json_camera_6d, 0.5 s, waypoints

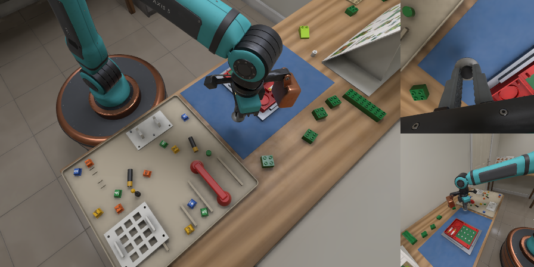R 110 -57 644, 2 43 90, -15 -89 43, 16. Camera 646, -3 -42 -91
{"arm": {"position": [0.110, -0.057, 0.644], "rotation": [-0.988, 0.147, -0.050, -0.154, -0.891, 0.427], "gripper": 0.016}}

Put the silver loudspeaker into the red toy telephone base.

{"arm": {"position": [0.196, -0.130, 0.684], "rotation": [-0.988, 0.150, -0.044, -0.155, -0.893, 0.424], "gripper": 0.000}}
